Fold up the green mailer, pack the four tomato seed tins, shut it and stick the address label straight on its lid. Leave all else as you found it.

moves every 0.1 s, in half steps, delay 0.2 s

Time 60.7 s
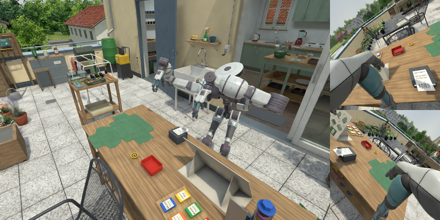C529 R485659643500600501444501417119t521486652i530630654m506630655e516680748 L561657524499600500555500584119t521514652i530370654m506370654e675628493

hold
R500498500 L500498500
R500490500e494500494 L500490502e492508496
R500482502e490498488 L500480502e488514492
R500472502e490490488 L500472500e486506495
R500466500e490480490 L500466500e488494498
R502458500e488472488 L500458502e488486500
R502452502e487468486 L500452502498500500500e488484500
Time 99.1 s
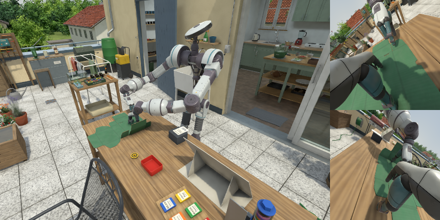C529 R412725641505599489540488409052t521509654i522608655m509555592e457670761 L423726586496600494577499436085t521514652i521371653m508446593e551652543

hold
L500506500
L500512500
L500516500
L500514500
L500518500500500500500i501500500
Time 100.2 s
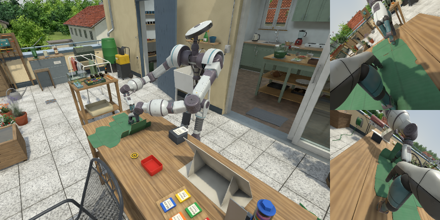C529 R413725641505599489540488409052t521509654i522608655m509555592e457670761 L423727586495600494577500436087t521516651i520372653m508446593e551653544

Ri500499500 L502524498
R496500498t500503499i500496498 L502526498t502496502
R494504498498498500500t500506496i500492493 L500530498i503499500
R494506498t501509489i501491487 L500534498
R494506496t503511483i503491484 L500538498
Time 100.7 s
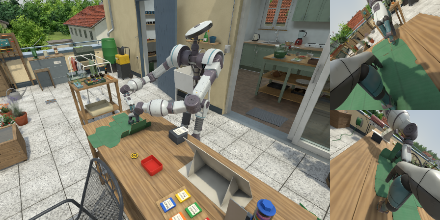C529 R413725641505599489540488409048t521511653i522604653m509555592e457670761 L423727586495600494577500436087t520515651i520370652m508446593e551654544

R494506496t503508484i502497492 L502540498t502496502i503499500
R494506496t501504491i501497494 L502542498
R492506496 Lt503495502i504499500
R492506496t500501499 L500544498
R492506496 Lt504495502
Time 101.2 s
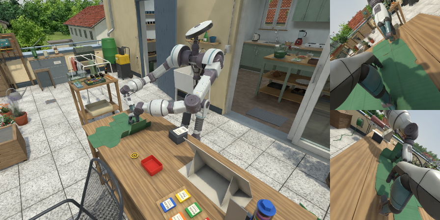C529 R413727641505599489541488410029t524524634i524592636m509555592e457671760 L423727586495600494577501437087t520515651i521370652m508446593e551654544

R492506498 Lt504494502
R492510498
R492516496 Li504500500
R492522496 Lt505493502
R492526496 Lt505492503i505501501
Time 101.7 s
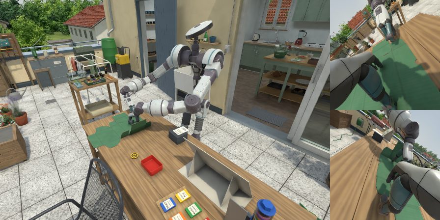C529 R412728641505599489541488410028t524525633i525592635m509555592e458671760 L423727586495600494577501437088t520516651i521370652m508446593e551654544

R492522496 Li505502501
R494514496 Lt504491503i504504502
R496506494 Lt504491503i504506503
R500504490 L502544500i504508503
R503504486 Lt504490503i504510503
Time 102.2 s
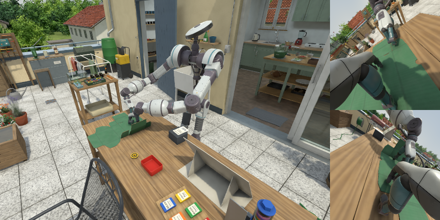C529 R412733641505599489541488410028t524525633i525592635m509555592e459673758 L423727586495600494577501437087t521516651i522370652m508446593e551654544

R503504486 Li504510503
R504504488 Li504511503
R502504490 Lt504488504i504513504
R498504492 Li504514504
Lt504487504i504516504
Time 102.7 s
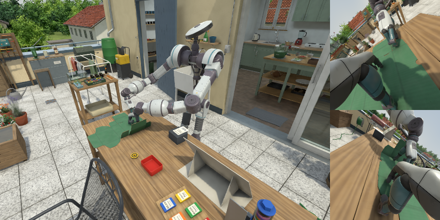C529 R414733638505599489541488410028t524525633i525592635m509555592e459674757 L423727586494600495577501437088t521517651i522371653m508446593e551654544

Rt499500501 L504546498i504516504
Lt504486504
Lt504485504
R496506494 Lt505484504
R500510490500500498500 L504548498t504484505
R500510490 Lt504483505
Rt499501499 Lt504482505
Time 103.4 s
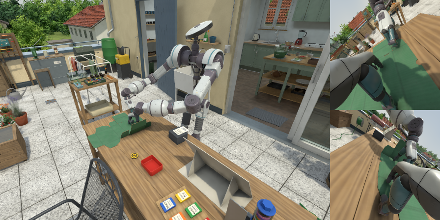C529 R414733638505599489541488410029t524524634i525592635m509555592e459674757 L423727586494600495577501437088t521517651i522372653m508446593e551654544

hold
Rt500502499 Lt504481505
hold
Lt504480505i503516504
R500504492t500503499
R500496490 Lt504479505
R500484490 L504548498t505479505
R501474486t501504498
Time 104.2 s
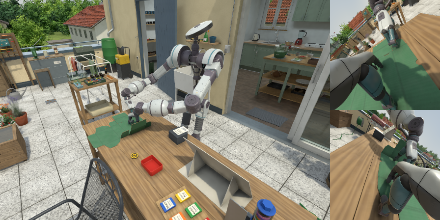C529 R415733638505599489541488410029t523523634i525592635m509555592e459674757 L423727586494600495577501437087t521516651i522372653m508446593e551654544

R507466482 Lt504478505
R513462475
R519464467t501505497 Lt504477506
R525470461
R528480455
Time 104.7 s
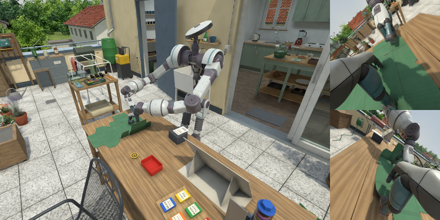C529 R416723636505599489541488410029t524523634i525592635m509555592e456672757 L423727586494600494577501437087t521516651i522371653m508446593e551654544

R530488453 L504550498t505477506
R530498453
R528508453
R526520455t501498503 L502550498t505478505
R526528457
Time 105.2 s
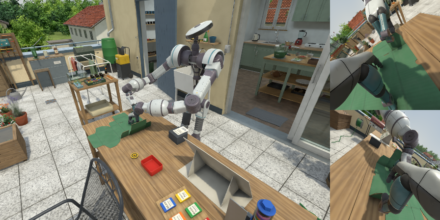C529 R424716625505599489541488410024t524529629i525592635m509555592e455674752 L423727586494600494577501437085t521514651i522371653m508446593e551654544

R523538461t500494505 Lt505477505
R519542465t500492505
R507532480t500492505
R500510490t500495502
hold
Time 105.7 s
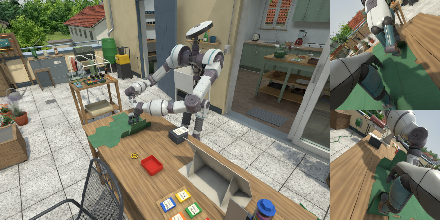C529 R431722617505599489541488410027t524526633i525592635m509555592e457679746 L423727586495600494577501437086t521515652i522370653m508446593e551654544

L502548500
Rt500501500 Lt504476505
Rt500501499 L502550500
R494508496t499502499
R492512496
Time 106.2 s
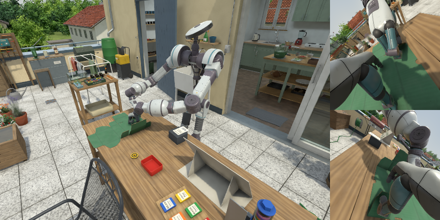C529 R432722616505599488541487410031t525522635i525592635m509555592e457679746 L423727586495600494577500436086t522515652i522370653m508446593e551654544

R490512496t500502499
Lt504475505
Rt501502499
hold
Rt501501499 Li502517504
R494506498i500499500 Lt503475505
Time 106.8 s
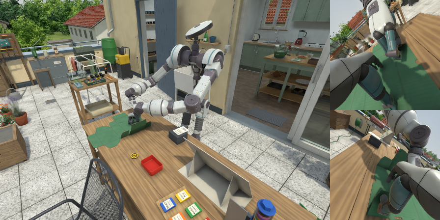C529 R431723615505599488541487410028t525525633i525592635m509555592e457679745 L423727586495600494577500436086t522514652i522370653m508446593e551654544

R490506508502496500500t499500500i501496500
R483504519504490502500i501495500
R479504527506486502500i500495500
R479504529508486502500i500495500
R481504529508488502500i500495500
R479504527506488502500i500495500 Lt503476505
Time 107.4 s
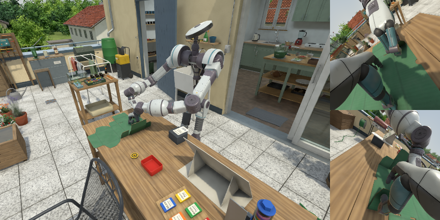C529 R429723620504600491548491413025t524525633i525586635m509555592e454676747 L423727586495600494577500436086t522514652i522370652m508446593e551654544

R479504527506486502500i500495500 Lt503477505
R479504527506486504500i500495500
R479502527508486504500i500495500 Lt503478505
R481502527508488502500i500495500 Lt503478505
R485504519506492500500i500495500 Lt503479505
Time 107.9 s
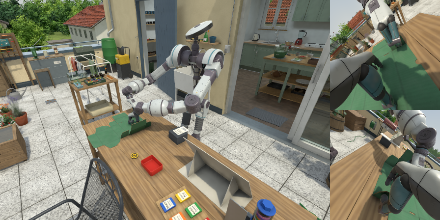C529 R425722627502600496557496418021t524525633i526579635m509555592e452673748 L423727586495600494577501436086t522515652i522370652m508446593e551654544

Ri500495500
Ri500495500 Lt503479505
R494504496500500500500i500495500
Ri500495500
R494506498t500501500i500499499 Lt503480505
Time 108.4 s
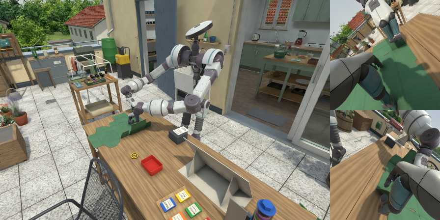C529 R423722632500600500562500421017t524525633i527570635m509555592e450670749 L423727586494600494577501436086t521515651i522371653m508446593e551654544

Rt501507499i501496497m500500498
Rt500502500i500498500m500500501
Rt500504500
Rt500504501
hold
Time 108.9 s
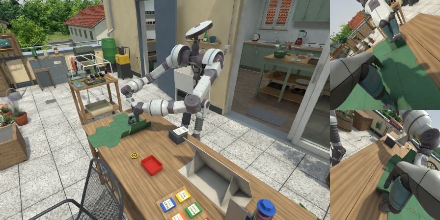C529 R423722632500600500562500421010t524529633i528565634m509555592e450670749 L423727586494600494577501436086t521515651i522371653m508446593e551654544

Rt500505500
Rt500505500
Rt500506500
Rt500506500
Rt500507499
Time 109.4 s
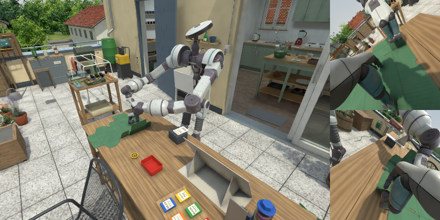C529 R423722632500600500562500421003t524536634i528565635m509555593e450670749 L423727586494600494577501436086t521515651i522371653m508446593e551654544

Rt500507499
Rt500506500
Rt500503499i500497499m500500499
Rt501507496i502491495m500500496
Rt502513492i503486491
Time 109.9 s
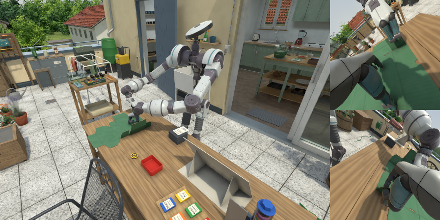C529 R423722632500600500562500421000t524544633i528566635m509555593e450670749 L423727586494600494577501436086t521515651i522371653m508446593e551654544

R488500496498500496500t502515492i503485490m500500496
R482492495496500494500t502515492i503484490m500500496
R472484489496502496500m500500496
R463480481498504498500m500500496
R455480472m500500496 Lt503479505
